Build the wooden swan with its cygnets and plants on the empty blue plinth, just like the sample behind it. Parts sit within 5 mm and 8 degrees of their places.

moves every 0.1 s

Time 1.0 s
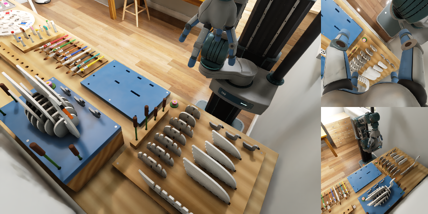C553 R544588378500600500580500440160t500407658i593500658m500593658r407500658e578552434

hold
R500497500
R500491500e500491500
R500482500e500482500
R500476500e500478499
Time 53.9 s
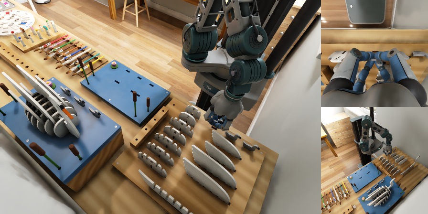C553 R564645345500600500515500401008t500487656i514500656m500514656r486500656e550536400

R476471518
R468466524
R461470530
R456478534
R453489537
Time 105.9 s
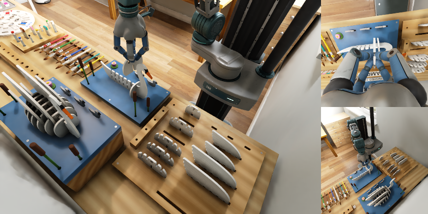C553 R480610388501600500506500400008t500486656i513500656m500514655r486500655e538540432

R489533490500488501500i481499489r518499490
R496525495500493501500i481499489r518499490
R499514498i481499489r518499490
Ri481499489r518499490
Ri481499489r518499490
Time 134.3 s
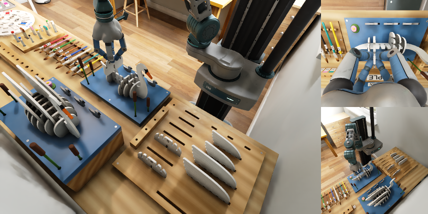C553 R458619401500600500515500401008t500486655i513500655m500513656r486500656e524543428

R501502499i483499490r518499490
R500507499i483499490r518499490
R500511499499500500500i483498490r518498490
R500513500i483498490r518498489
R501513501i483498490r518498489
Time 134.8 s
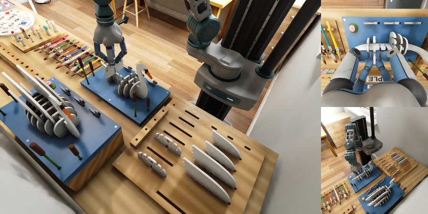C553 R459624400500600499515499401008t500486655i513500655m500513656r486500656e523543428

R500513500i483498490r518498489
R500513499i483498490r518498489
R500513500i483498490r518498489
R501512500i483498490r518498489
R501513500i483498490r518498489
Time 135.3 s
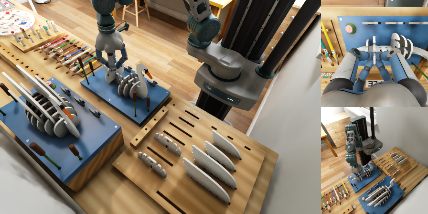C553 R459631400500600499515499401008t500486655i513500655m500513656r486500656e522544428

R500512500i483498490r518498489
R500509500i483498490r518498489
R500505500i483498490r518498489
R500502500i483498490r518498489
Ri483498490r518498489
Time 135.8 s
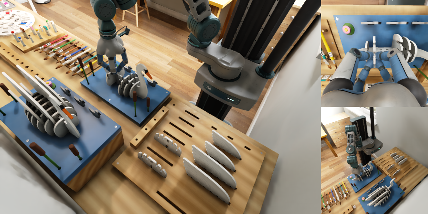C553 R459635400500600499515499401008t500486655i513500655m500513656r486500656e521545428

R500500500i483498490r518498489
Ri483498490r518498489
Rt500505497i491499495m500490495r509499495
Rt500501500i499500500m500500501r499500500
Rt500498500i502500500m500502500r498500500
Rt500496500i504500500m500504500r496500500
Rt500493500i507500500m500508499r493500500
Rt500491501i509500501m500509500r491500501
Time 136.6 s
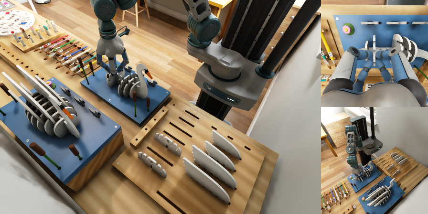C553 R459635400500600499515499401020t500480656i519500656m500519656r480500656e521545428

Rt500494502r493500501
Ri504500501m500504501r497500501
R500497500t500498501
R500491499t500498501
R503483493500503500500
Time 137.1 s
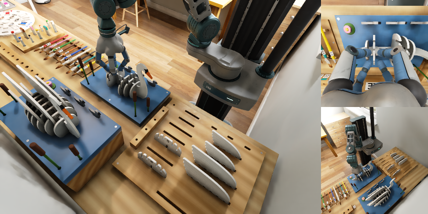C553 R459632400500600499515499401031t500475658i524500657m500525657r476500657e521545428

R507477484500507500500
R511472474501511500500
R516466467501516499500
R520464461500520499500
R524466460500524500500e511495489
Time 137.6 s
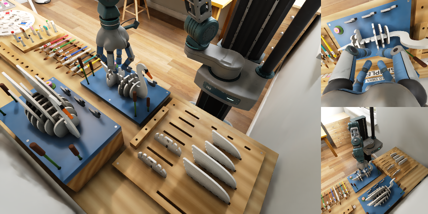C553 R467615384500600500486500401031t500475658i525500657m500525657r476500657e527541423

R527471458500526500500
R530477457500528499500
R533487455500529499500
R535496455500529500500
R536504456500529500500
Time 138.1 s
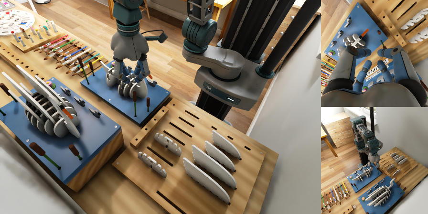C553 R485607361499600500438500421031t500475658i525500657m500525657r476500657e533538415

R536511457500530499500
R535516457500529499500
R534519458500528500500
R534522458500526500500
R533525458499524500500e501506474
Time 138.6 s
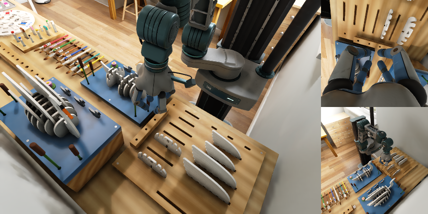C553 R504617338500600501408500462031t500475658i525500657m500525657r476500657e535538402

R531526460499521500500e501508473
R529525464499518500500e502507472
R524521470499512500500r499500500e502507475
R516517479500506500500
R508510489
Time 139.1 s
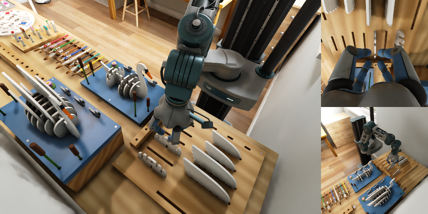C553 R517629322500600501401500485031t500475658i525500657m500525657r475500657e537542388

R503504495
hold
hold
hold
hold
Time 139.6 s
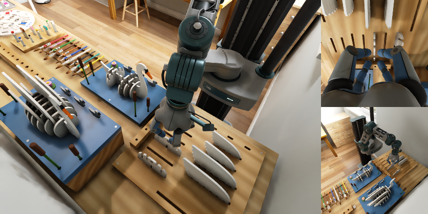C553 R517629321500600500401500484031t500475658i525500657m500525657r475500657e537543387

R500507501
R499515501
R499523500
R499525500499500500500
R500520501
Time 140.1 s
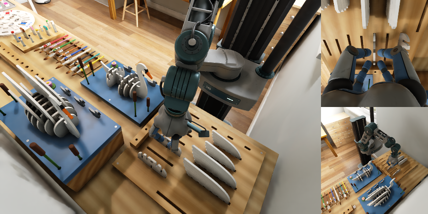C553 R517639322500600500401500484031t500475658i525500657m500525657r475500657e536544385

R500511501t500507499i495500500m500495500r505500500
R501505500t500512499i489500500m500489500r512500500
Rt500511500i489500500m500489500
R500500500t500502499i496500498m500496498r504500498
Rt500506497i490500495m500490495r509500495
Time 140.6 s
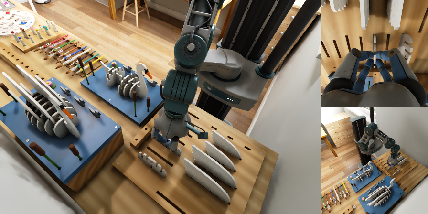C553 R517641322500600500401500484013t500484657i516500657m500517657r484500657e535545384

Rt500511493i482500489m500483490r516500490
R500498500t500514493i480500489m500481489r519500489
R500491500t500512493m500483490
R500483501
R502475508
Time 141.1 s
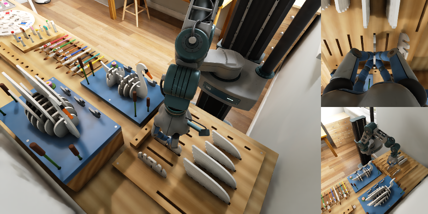C553 R517636322500600500401500484008t500487655i514500656m500514655r486500655e536544386

R504471517
R506472533
R508475547501499499500
R507479555500493499500
R504483557500486500500
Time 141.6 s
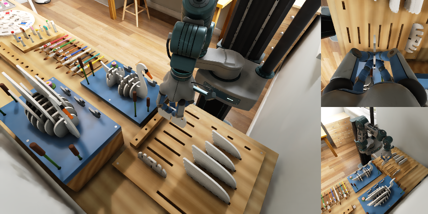C553 R520623344500600499403500478008t500487655i514500656m500514655r486500655e541537407

R500485558501480500500
R497485558501476500500
R492485557501473499500
R486486555501470499500
R480487551501469500500i482499490r516499491
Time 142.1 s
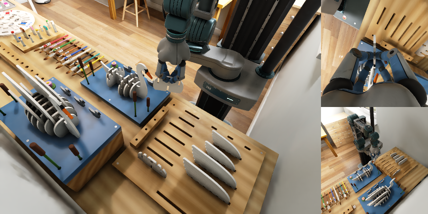C553 R515615374500600499424499435008t500487655i514500656m500514655r486500655e550535434

R475488547501470500500
R469490542501470500500
R462492537501469500500
R455495531501469500500
R449498525501470500500i482499490m500484491r516499491
